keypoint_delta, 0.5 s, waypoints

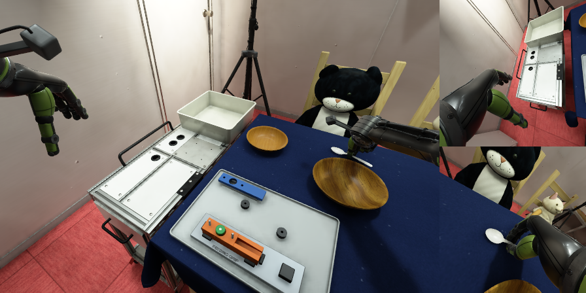R 488 498 562, 9 99 10, 70 -13 70, 5, tips 15 36 124, 24 56 125, 6 57 125, -10 40 64, -22 39 58. L -293 222 322, 0 100 0, 12 0 -99, 96, tips 15 12 123, 21 -106 124, 4 -106 125, -13 -107 122, -28 -104 102. Base. Camera 517, 0 63 77, 100 0 0

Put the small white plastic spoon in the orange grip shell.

R501485500502500503496501497t500502499i500499500m500498499r500501499l500500500 L500500500 B500500500
